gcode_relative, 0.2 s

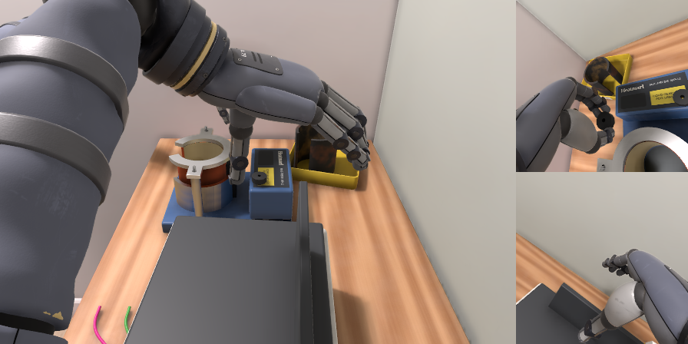R 568 -32 315, 22 14 -97, 97 5 22, 96, tips 15 -12 123, 21 106 124, 4 106 125, -13 107 122, -28 104 102. L 510 364 186, 1 0 -100, -93 -36 -1, 22, tips 15 -29 124, 24 -65 125, 6 -65 125, -9 -41 58, -21 -40 52. Base. Camera 515 -369 517, 5 84 -54, 100 -5 0

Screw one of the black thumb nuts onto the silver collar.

T2 G91 G1 X-38.8 Y17.1 Z-3.0 A0.0 B0.0 C0.0 S6.3
T2 M100 (thumb) 0.0 -2.5 -0.9
T2 M100 (index) -0.4 1.1 0.0
T2 M100 (middle) -0.4 1.4 -0.5
T2 M100 (ring) -0.4 -0.8 -1.0
